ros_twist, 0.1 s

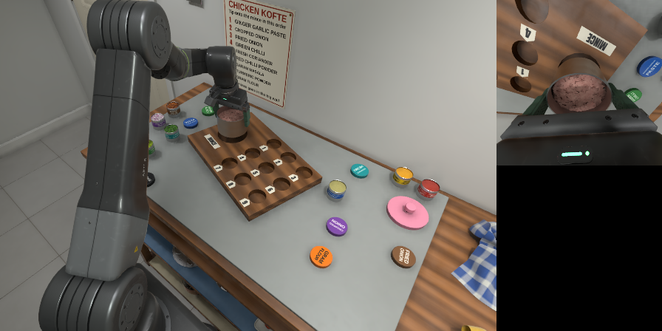R 677 254 106, 17 4 -99, -21 98 0, 103. Base. Camera 79 -293 701, 55 44 -71, 63 -78 0

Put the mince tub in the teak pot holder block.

twist: {linear: {x: 0.000, y: 0.000, z: 0.000}, angular: {x: 0.00, y: 0.00, z: 0.00}}
gripper: {position: 0.091}
cmd_vel: {linear: {x: 0.000, y: 0.000}, angular: {z: 0.00}}
